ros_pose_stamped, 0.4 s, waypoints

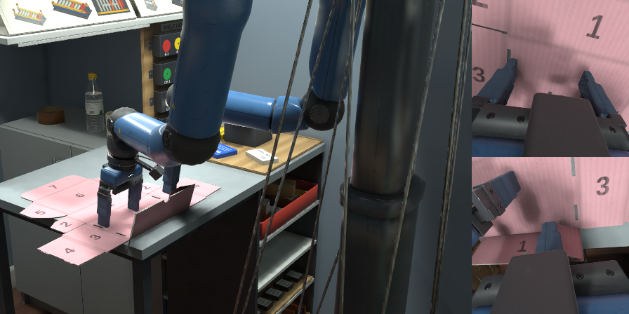R 423 -72 59, 9 13 -99, -1 -99 -14, 0. L 492 32 16, 14 1 -99, 4 -100 0, 94. Base. Camera -444 995 627, 51 -79 -33, -84 -54 2
right_pose: {position: {x: 0.4235, y: -0.0720, z: 0.0591}, orientation: {x: -0.997, y: 0.009, z: -0.043, w: 0.068}}
right_gripper: {position: 0.0000}
left_pose: {position: {x: 0.4917, y: 0.0317, z: 0.0165}, orientation: {x: -0.997, y: -0.022, z: -0.071, w: 0.001}}
left_gripper: {position: 0.0938}
base: {forward: 0.0000, left: 0.0000, turn_left: 0.000}

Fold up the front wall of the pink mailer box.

right_pose: {position: {x: 0.4240, y: -0.0764, z: 0.0951}, orientation: {x: -0.994, y: 0.010, z: -0.084, w: 0.068}}
left_pose: {position: {x: 0.4904, y: 0.0340, z: 0.0047}, orientation: {x: -0.997, y: -0.021, z: -0.070, w: 0.001}}
left_gripper: {position: 0.0940}
base: {forward: -0.0005, left: -0.0004, turn_left: 0.000}
